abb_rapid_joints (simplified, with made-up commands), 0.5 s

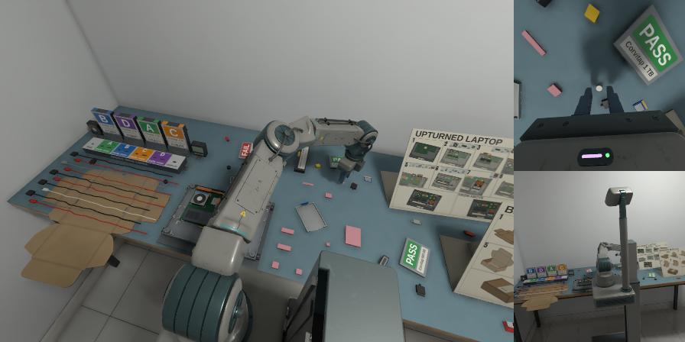R joints 91 81 -62 58 66 72 67, -229 -607 38, 0 0 -100, -50 -86 0, 27. Torso joints 561. Base. Head -74 49. Camera -56 75 770, 18 -64 -75, -96 -27 0
MoveAbsJ [91.0,80.6,-61.9,58.5,66.3,71.9,67.1], v10, fine, tool0;
g_MoveTo 27.0;
Set_torso [561.0];
Set_base [0.0,0.0,0.0];
Set_head [-74.4,48.7];

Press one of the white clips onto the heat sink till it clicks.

MoveAbsJ [91.4,82.1,-60.9,58.2,66.7,70.2,66.9], v50, fine, tool0;
